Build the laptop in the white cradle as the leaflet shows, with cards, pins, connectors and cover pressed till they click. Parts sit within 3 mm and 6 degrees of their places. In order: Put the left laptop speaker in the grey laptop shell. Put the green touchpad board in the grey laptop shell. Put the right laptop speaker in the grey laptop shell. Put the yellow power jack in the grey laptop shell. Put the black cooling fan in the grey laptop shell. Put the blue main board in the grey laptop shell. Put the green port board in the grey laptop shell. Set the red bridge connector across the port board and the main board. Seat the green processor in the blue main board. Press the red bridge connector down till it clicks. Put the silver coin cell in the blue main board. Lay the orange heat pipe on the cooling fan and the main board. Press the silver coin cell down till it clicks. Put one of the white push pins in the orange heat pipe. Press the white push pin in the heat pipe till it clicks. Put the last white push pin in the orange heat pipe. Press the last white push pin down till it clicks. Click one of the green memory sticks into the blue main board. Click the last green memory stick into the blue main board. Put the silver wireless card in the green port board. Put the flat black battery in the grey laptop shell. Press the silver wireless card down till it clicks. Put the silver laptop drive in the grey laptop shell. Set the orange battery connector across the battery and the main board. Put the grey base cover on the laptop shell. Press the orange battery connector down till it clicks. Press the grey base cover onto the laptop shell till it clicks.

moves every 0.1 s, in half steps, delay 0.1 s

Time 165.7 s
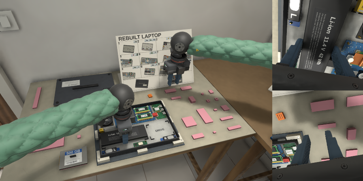C541 R545637414499600500594501534031e661579361 L488654349500600500474500596058e398583261

L503506497
L502508500
hold
hold
L502498500500500500510
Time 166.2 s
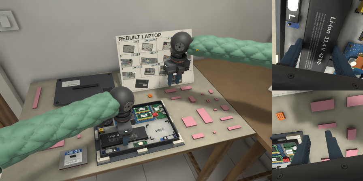C541 R545637414499600500594501534031e661579361 L488656349500600500474500596058e398584261

L502498500500500500505
hold
hold
L501498498
hold
L501494498
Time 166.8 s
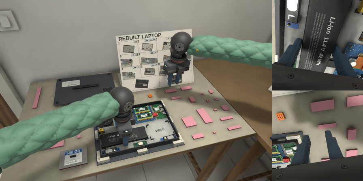C541 R545637414499600500594501534031e661579361 L488656349500600500474500596063e398584261

L502476500
L500458498
L481448488
L459448475e482484463
L433462465e473488441
